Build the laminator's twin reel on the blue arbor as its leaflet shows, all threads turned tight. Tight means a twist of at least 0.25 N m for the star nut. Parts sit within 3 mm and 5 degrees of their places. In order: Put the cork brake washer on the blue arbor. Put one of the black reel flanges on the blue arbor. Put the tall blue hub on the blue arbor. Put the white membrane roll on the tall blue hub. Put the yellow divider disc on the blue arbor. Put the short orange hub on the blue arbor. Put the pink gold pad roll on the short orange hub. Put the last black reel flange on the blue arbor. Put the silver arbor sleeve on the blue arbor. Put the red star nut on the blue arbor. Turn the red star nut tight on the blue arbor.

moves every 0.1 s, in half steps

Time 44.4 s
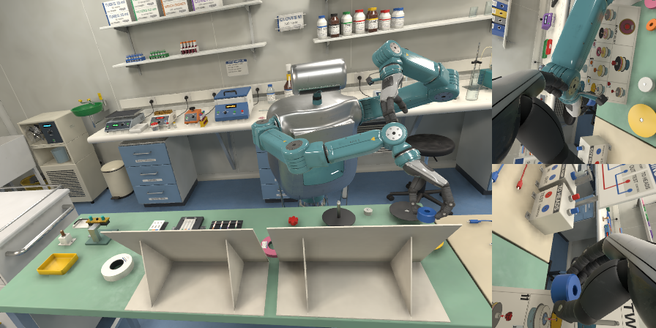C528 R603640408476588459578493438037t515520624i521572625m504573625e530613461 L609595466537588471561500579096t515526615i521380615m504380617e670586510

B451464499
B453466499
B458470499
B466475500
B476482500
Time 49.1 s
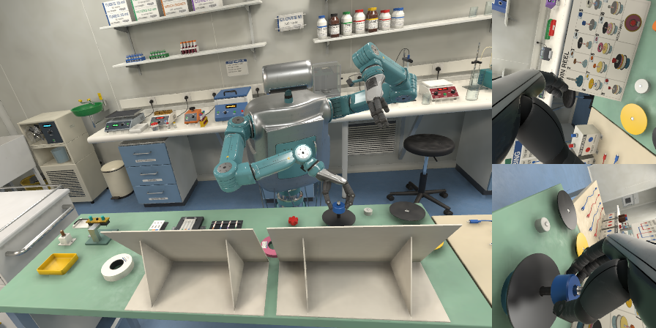C528 R563668461499588453599493485037t515520625i521571625m504572625e468634482 L603595471542588478547500588096t515526615i521380615m504380617e647590533

R500546500
R500532500t501508499i500496500m500497499
R500518500t500503500i500499500m500499500e496502502
Rt499499500i500501500m500501500
Rt500499500m500501500
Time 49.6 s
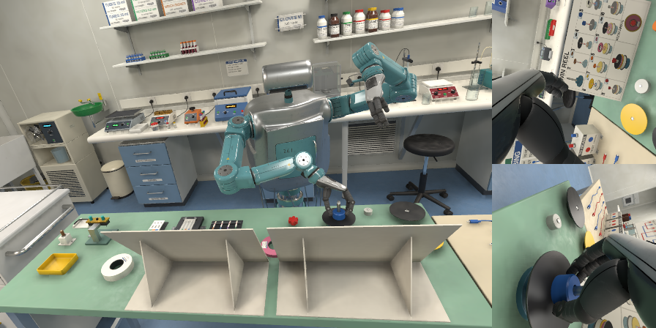C528 R563673461499588453599493485039t514519625i521573625m504574626e467638483 L603595471542588478547500588096t515526615i521380615m504380617e647590533

Rt500498500i500502500m500502500
Rt500498500i500502500m500502500
Rt500494500i500506500m500506500
Rt500493500i500507500m500507500
Rt501495500i500506500
hold
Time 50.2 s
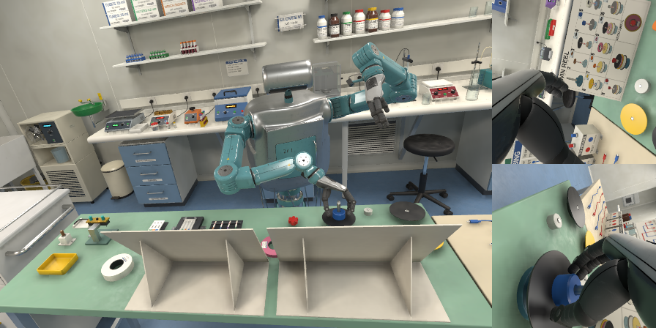C528 R563674461499588453599493485052t514513625i521579625m504580626e467638483 L603595471542588478547500588096t515526615i521380615m504380617e647590533

hold
Ri500501500
hold
R500498500
hold
R500498500
R500498500
hold
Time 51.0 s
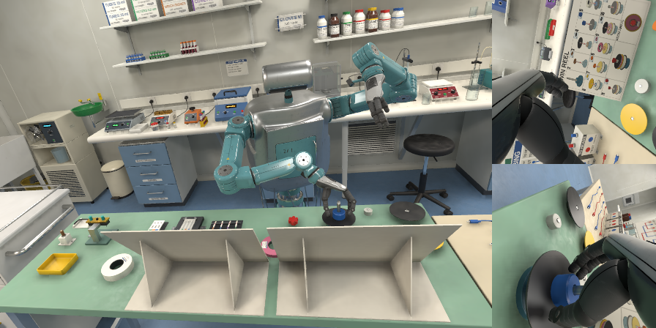C528 R563673461499588453599493485055t515511625i521582625m504582626e467637483 L603595471542588478547500588096t515526615i521380615m504380617e647590533

hold
hold
R500482500t500495500i500506500m500506500
R500462500t500489500i500512500m500511500
R500432500t500484500i500516500m500516500
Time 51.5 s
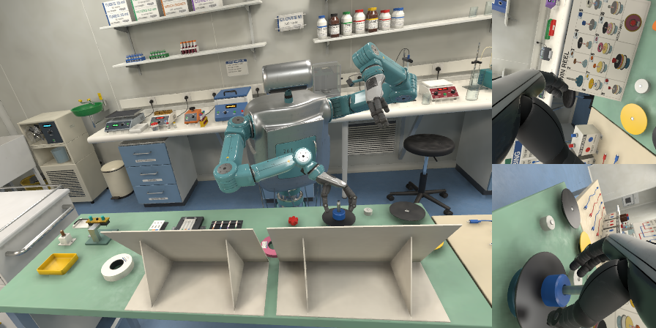C528 R563668461499588453599493485070t515505625i521590625m504589626e467635482 L603595471542588478547500588096t515526615i521380615m504380617e647590533

R497412499t500482498i500514500m500518499
R479406497500506500500t500486498i500510500m500514500
R454416490498514501500i500507499
R425446482498524501500i500505499m500503500
R404476478496530502500e434480515
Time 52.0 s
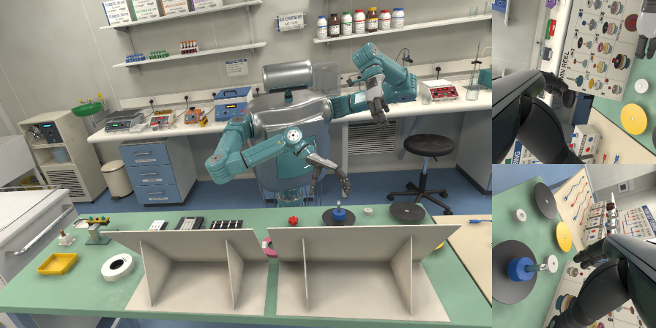C528 R551648458494588453596493473096t515488623i521605624m504606626e462625481 L603595471542588478547500588096t515526615i521380615m504380617e647590533

R392496477496532502500e422488523
R392500475496532502500
R392500475497534503500
R391500478499534503500
R390500480499532503500
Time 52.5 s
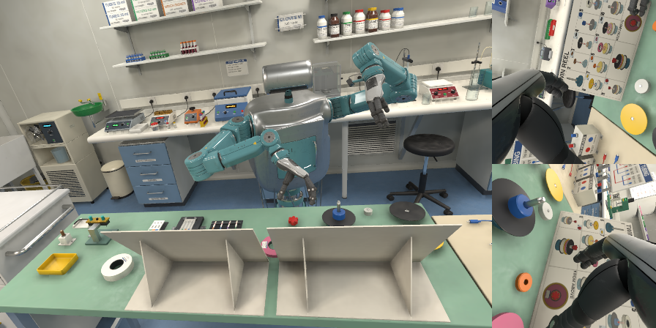C528 R525648452480586454586493449096t515488623i521605625m504606625e443623489 L603595471542588478547500588096t515526615i521380615m504380617e647590533

R388502481499532503500
R388500481498534501500
R389500483500532500500e437486553
R390500485500532500500
R389500488500532500500
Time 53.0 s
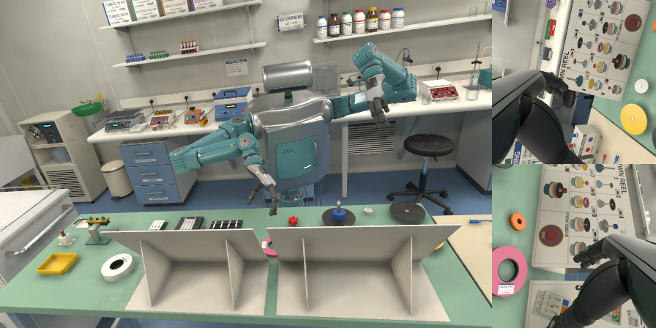C528 R495648447467586461567492427096t515488623i521605625m504606625e425621502 L603595471542588478547500588096t515526615i521380615m504380617e647590533

R387500488502532499500
R387500488502532499500
R387500488502532499500
R387500488501532497500
R388500490502532495500
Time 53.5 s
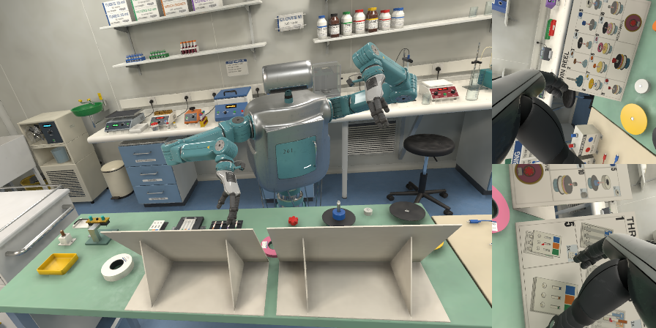C528 R462648444459588475541493409096t515488623i521605625m504606625e413618518 L603595471542588478547500588096t515526615i521380615m504380617e647590533

R388500490502532495500
R386498491501534493500
R386500491501534493500
R386500491502534490500
R385500489500532491500
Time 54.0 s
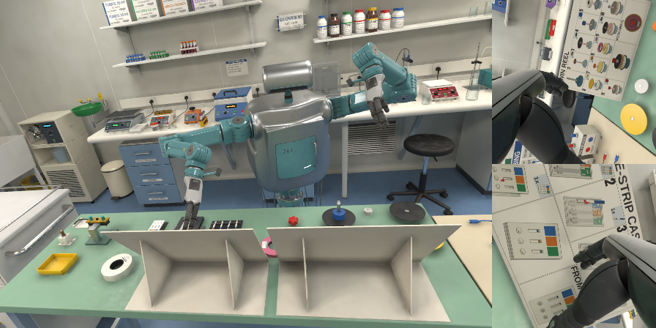C528 R432648442460591489511493401096t515488623i521605625m504606625e408615530 L603595471542588478547500588096t515526615i521380615m504380617e647590533

R385500489499532489500
R383500490499532489500
R383498490499534487500
R385498489497534488500
R386498487497532488500
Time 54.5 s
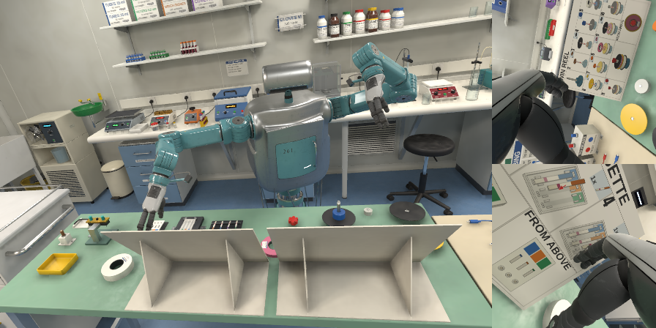C528 R401648439469595499480492402096t515488623i521605625m504606625e406613534 L603595471542588478547500588096t515526615i521380615m504380617e647590533

R386500487496532486500
R385500485494532487500
R383502486494532487500
R388512486494532487500
R397530486493534485500e521510446
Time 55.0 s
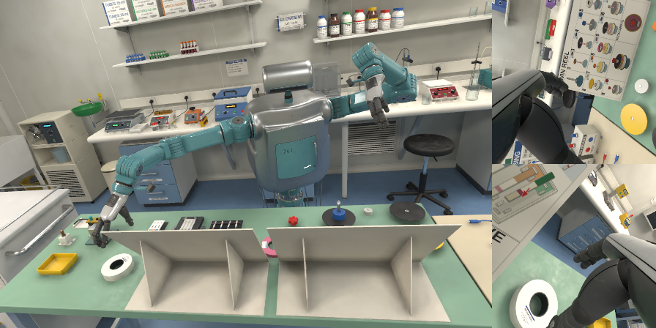C528 R372650435483599502451494413096t515488623i521605625m504606625e409616526 L603595471542588478547500588096t515526615i521380615m504380617e647590533

R427562490493530490500
R460582494492522493500
R486578498496514495500
R496554500497508499500
R500526500
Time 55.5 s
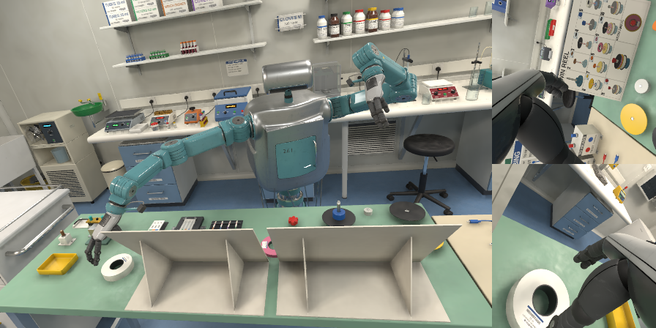C528 R364667434489599501438493422096t515488623i521605625m504606625e412619520 L603595471542588478547500588096t515526615i521380615m504380617e647590533

R500508500
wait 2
R502500499
hold
Rt500499500i500502499m500501500
Rt500493498i500509496m500505498
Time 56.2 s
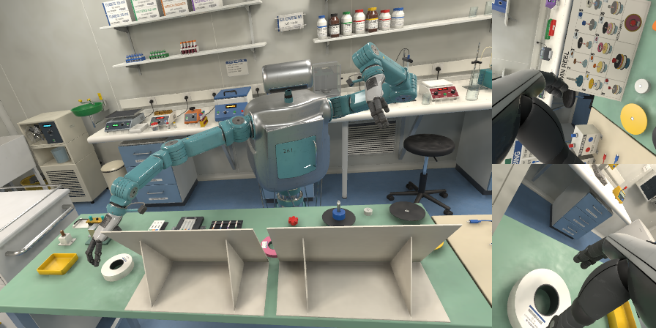C528 R364667434489599500438493422096t515488623i521605625m504606625e412619521 L603595471542588478547500588096t515526615i521380615m504380617e647590533

Rt500485492i500516491m500513492
Rt502480487i500522486m500516489
Rt499482487i500520485m500516488
Rt499489490i500513489m500512490
Rt499494494i500506493m500509493
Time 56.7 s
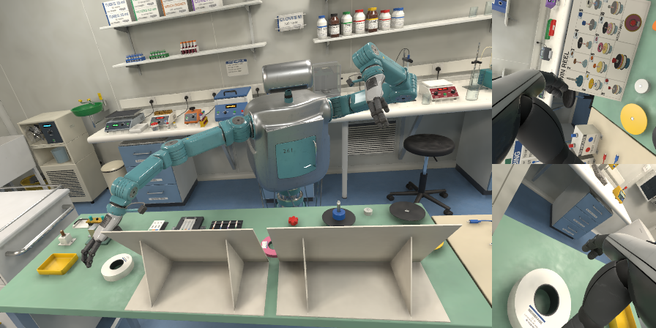C528 R364667434489599500438493422096t516467611i521626611m504624614e412619521 L603595471542588478547500588096t515526615i521380615m504380617e647590533

Rt500498497m500505496
hold
R500506500t500507506i500491507m500493506
R501514502t500512510i500488510m500488510
R502530504t500512509i500489509m500488510
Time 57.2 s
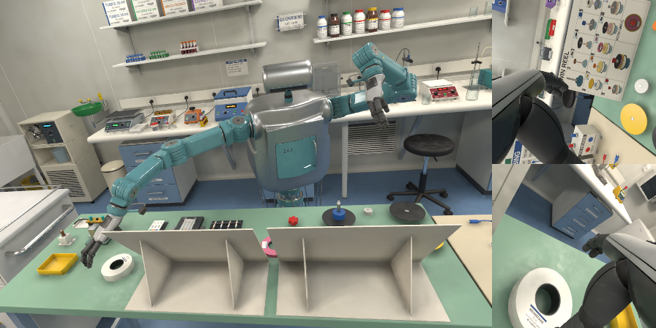C528 R364668434489599500438493422096t515466609i521626611m504627611e412620521 L603595471542588478547500588096t515526615i521380615m504380617e647590533

R500544504499500498500t500509506i500495504m500494504
R502552504t500502502i500499500m500499500
R501552502t500497498i500497501m500499500
R501544502i500498502m500498502
R500534500t500500499m500498502
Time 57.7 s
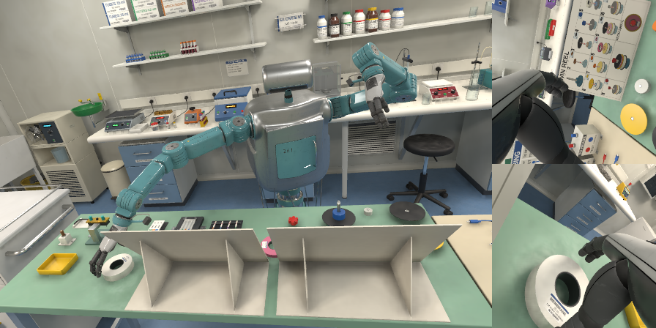C528 R364681435489599500438493422096t515474615i521616617m504618618e412623521 L603595471542588478547500588096t515526615i521380615m504380617e647590533

R500520500t500503502
R500510500i500499500m500499500
Rt500504501i500497501m500498500
Rt501501501i500500499m500499500
Rt500501500i500501500
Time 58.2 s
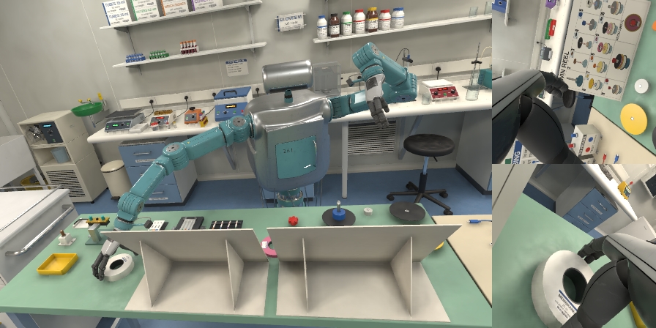C528 R365683435489599500438493422096t515478617i521614619m504615619e412624520 L603595471542588478547500588096t515526615i521380615m504380617e647590533

Rt500500501i500499502m500498502
Rt500504502i500496503m500496503
Ri500492504m500496503
Rt500504502i500491504m500495503
Rm500495503
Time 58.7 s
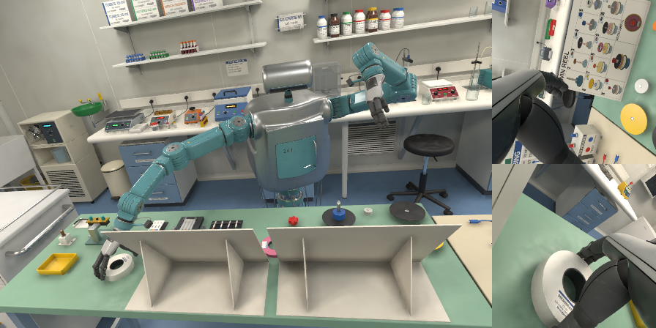C528 R364683435489599500438493422096t515481619i521609622m504611623e412624520 L603595471542588478547500588096t515526615i521380615m504380617e647590533

Ri500501500m500495503
Rt500504503i500502499m500495502
Rm500494501
Rt500505502m500495500
Rt500506503m500501500
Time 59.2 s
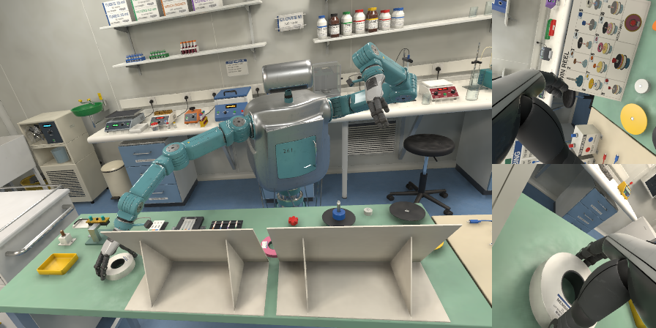C528 R364683435489599500438493422096t515486622i521609622m504604625e412624520 L603595471542588478547500588096t515526615i521380615m504380617e647590533

Ri500497501m500499500
Rt500514503i500490503m500495500
Rt500523504i500484504m500489501
Rt500526504i499483504m500487501
R500498500t500527504i499482505m500483501
R500488500i499481505
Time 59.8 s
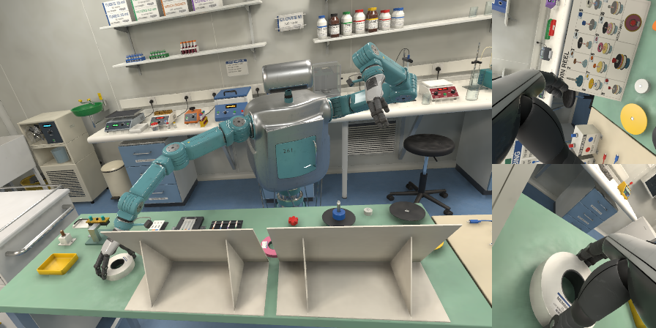C528 R365683435489599500438493422096t515490624i521606624m503604625e412624520 L603595471542588478547500588096t515526615i521380615m504380617e647590533

R500474500t500528504m501484500
R500452500m501485500
R502440499
R500444500
R500462500
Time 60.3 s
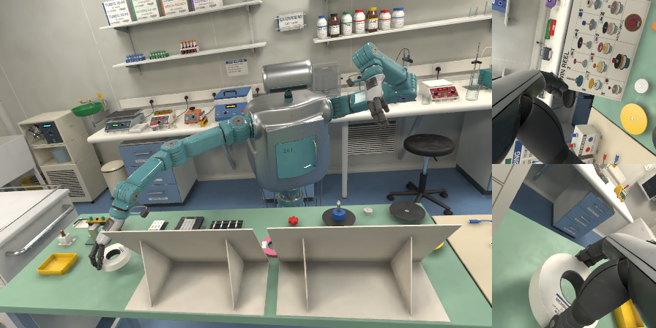C528 R364671435489599500438493422096t515489623i521605624m503604625e411620522 L603595471542588478547500588096t515526615i521380615m504380617e647590533

R500482500
hold
R500498500
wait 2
R500482500
R502462499t499529504i499482504m502485500
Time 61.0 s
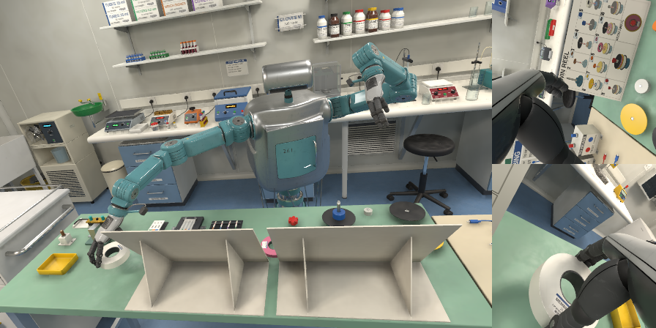C528 R364668435489599500438493422096t515489623i521605624m503604625e411620522 L603595471542588478547500588096t515526615i521380615m504380617e647590533

R507434501
R519418502500496500500
R549426506500488500500
R579446510500480500500
R601470513502474499500
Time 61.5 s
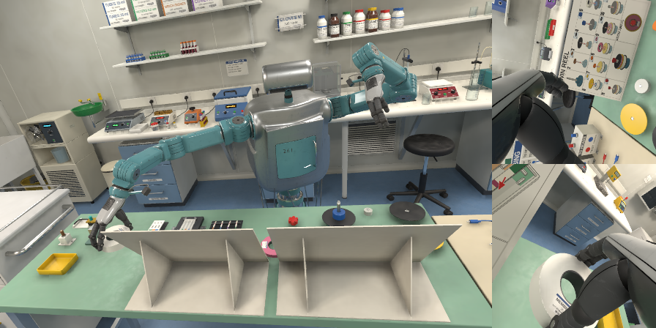C528 R372653436489599499443493418096t514489623i522605624m504604625e409615527 L603595471542588478547500588096t515526615i521380615m504380617e647590533

R610488513501472497500
R613498512501472497500
R613500512500472496500e491496528
R613498512500472496500e492500521
R615498511501472497500t501529504i498483504e497502512
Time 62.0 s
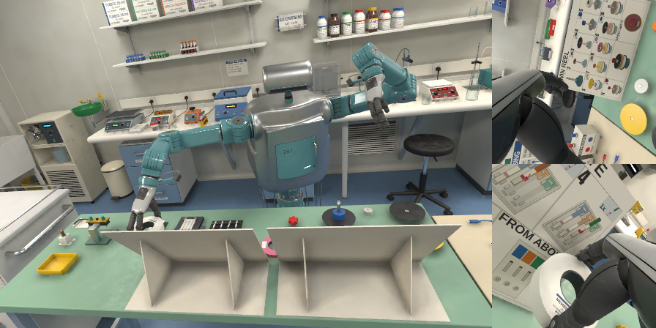C528 R403650440491599496467493406096t514489623i522605624m504604625e406613536 L603595471542588478547500588096t515526615i521380615m504380617e647590533

R615496511499472498500
R615500511501470497500
R613498507500470496500
R614498504500470496500
R614496504501472497500
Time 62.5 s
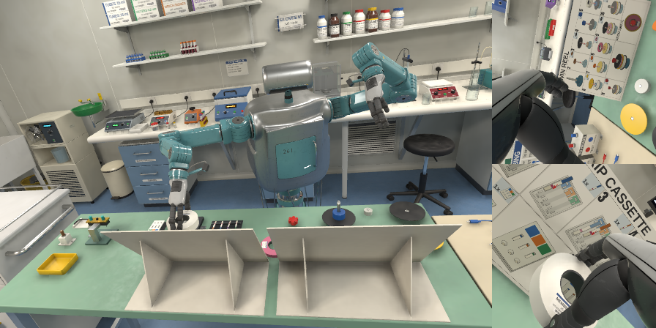C528 R430649442493600494489493401096t515490624i521606624m504604625e406613535 L603595471542588478547500588096t515526615i521380615m504380617e647590533

R613496505501472497500
R613496505501472497500
R613496507501472497500
R613496507501472497500
R611496506499472498500t501527504i498482504m501483501e522506448
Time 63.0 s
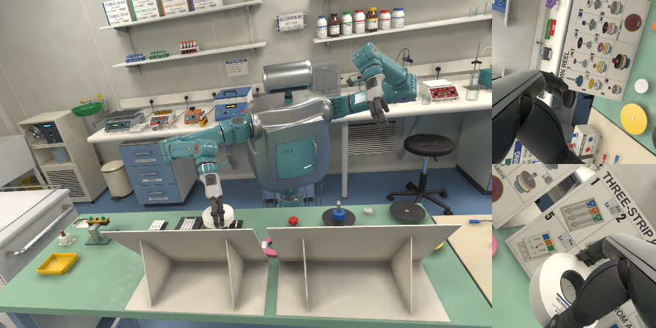C528 R463648444497600493517494402096t515490624i521606624m504604625e410617523 L603595471542588478547500588096t515526615i521380615m504380617e647590533

R611496506499472498500
R612494508499472498500
R612498510502472499500
R612498510502474499500
R612496510501474497500
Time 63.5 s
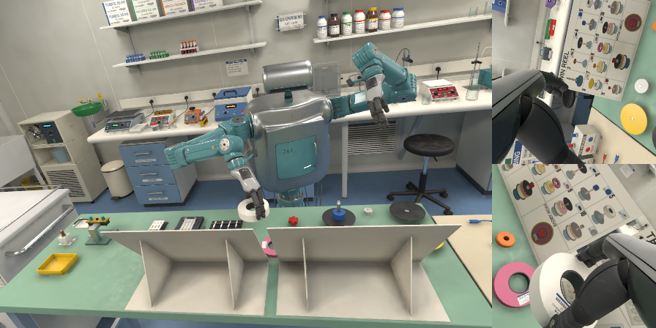C528 R492647447499600493541494409096t516489623i521605624m504604626e421619507 L603595471542588478547500588096t515526615i521380615m504380617e647590533

R611496511501472497500
R610494513499472498500
R610496515499472498500e564504444
R611496517501472497500e569500448
R610496520501472497500e577500451
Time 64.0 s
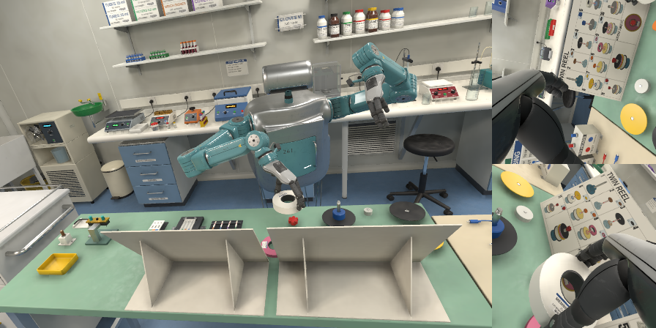C528 R521646451502600494563494422096t516489623i521605624m504604626e437621492 L603595471542588478547500588096t515526615i521380615m504380617e647590533

R611494521501472497500t499528504m502484501e577500456
R609498522499472498500e578500460
R609496522499472498500
R608496523501472497500
R601508524502472499500
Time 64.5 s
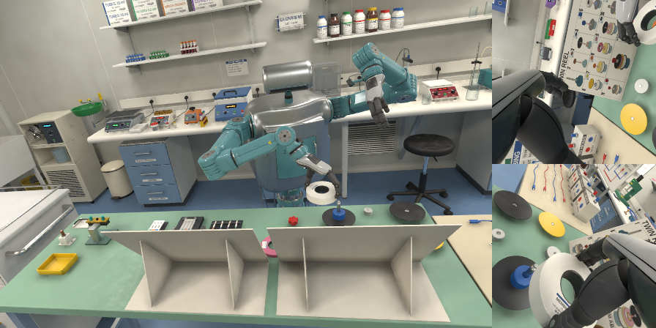C528 R550645457505600495580493441096t515489623i521605624m504604626e459621482 L603595471542588478547500588096t515526615i521380615m504380617e647590533

R589524521500474500500
R556534512499482498500
R522534505499490498500
R503524501 L498500501
hold
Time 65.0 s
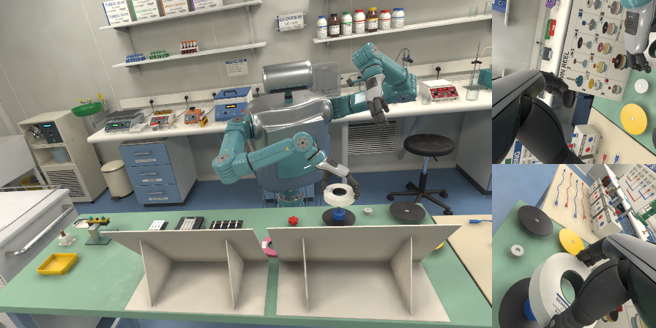C528 R563652460505600496588494453096t515489623i521605624m504604626e469625480 L603595471542588478547500588096t515526615i521380615m504380617e647590533

hold
hold
hold
R498502501t498527504i498484504m502483500
R498504501496500502500
R498506501
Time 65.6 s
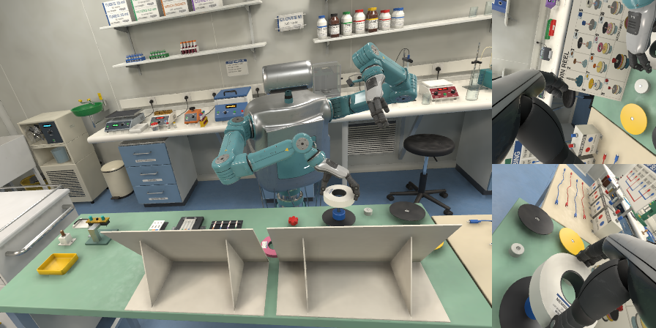C528 R563653460505600495588493453096t514489623i521606624m504604626e469625480 L603595471542588478547500588096t515526615i521380615m504380617e647590533

R500508500496500502500
R500522500496500502500
R501536502
R500550500e494520505
R500558500
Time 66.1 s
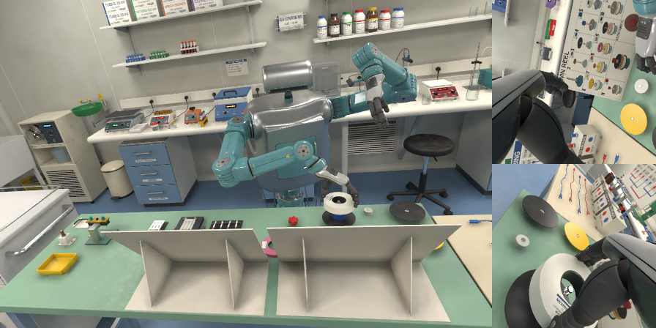C528 R563662460504600493588493453096t514489623i521606624m504604626e468628481 L603595471542588478547500588096t515526615i521380615m504380617e647590533

R498552501t501527504
R498544501
R500536500
R500534500t500520504i499488503m501488501
R500520500t500507502i499496502m500496501
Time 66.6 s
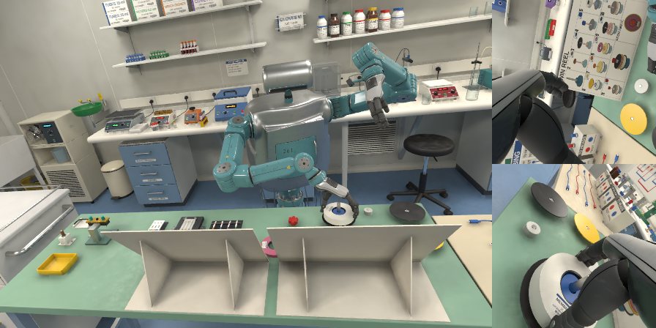C528 R563673460504600493588493453096t515489623i521606624m504604626e467635482 L603595471542588478547500588096t515526615i521380615m504380617e647590533

R500508500t499500500i500501500m500501500
Rt499500500i500502499m500501500
Rt500499500i500502499m500502499
Rt500499500i500502499m500502499
Rt500496498i500506496m500506496
Rt500488493i500510493m500511493
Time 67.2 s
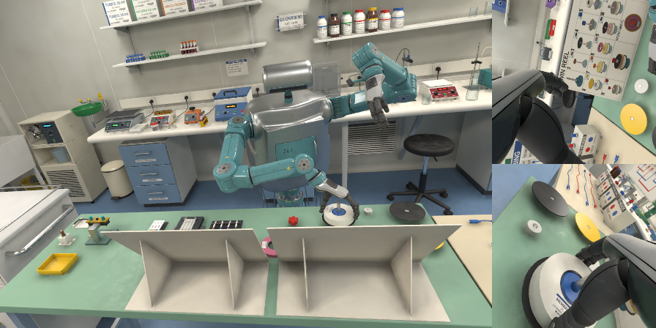C528 R563673460504600493588493453096t514485622i521609622m504608625e467635482 L603595471542588478547500588096t515526615i521380615m504380617e647590533

Rt501490494i500508495m500509495
Rt501495496i500503498
Rt501501500
Rt502502501i500499501
hold
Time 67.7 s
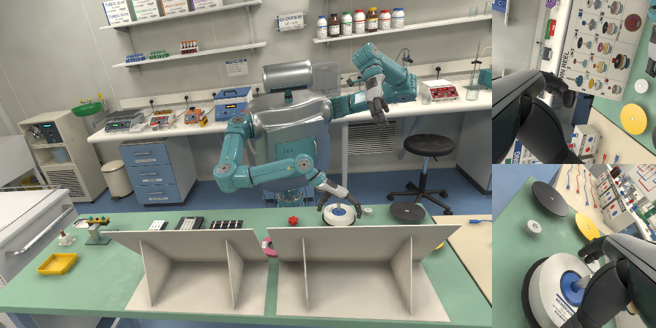C528 R563673460504600493588493453096t516478617i521616618m504617620e467635482 L603595471542588478547500588096t515526615i521380615m504380617e647590533

Rt499500500
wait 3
R500498500
R500496500
hold
hold
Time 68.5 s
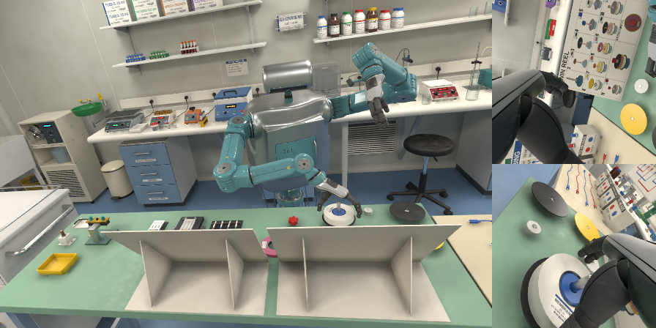C528 R563673460504600493588493453096t515478618i521616618m504617620e467635482 L603595471542588478547500588096t515526615i521380615m504380617e647590533

hold
R499484498 L503512492501502502500
R494466496498502501500t500502501i500496502m500497502 L507530481502502504500
R476448482492506506500t500508504i500491505m500491505 L515554466503504507500
R456438467486508513500t500511506i500488506m500487505 L521574455504504509500
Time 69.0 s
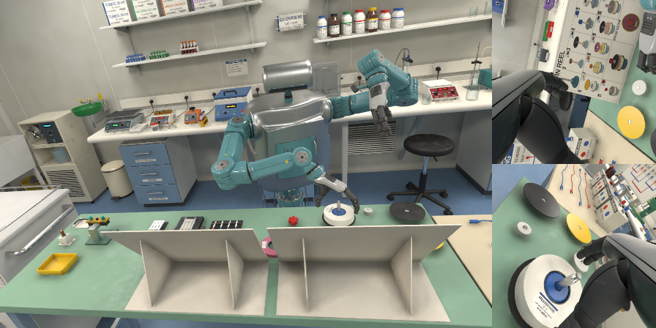C528 R559665457501599489587493451096t515482620i521611621m504611623e466631482 L605603466538590479549500587096t515526615i521380615m504380617e649594533

R440434455482510517500i500489505m500487504e476444496 L524586447505506511500
R433436450480512518500t501508504i500489503m500489502 L523590445505506511500e515554500
R430438449479512521500t501510502i500492501m500490501 L523590445505506511500e511550499
R430440449479512521500t500510501i500489500m500488500 L522590443505506511500e505548496
R432442448479512521500t500510500i500488500m500489500 L522590443506508513500
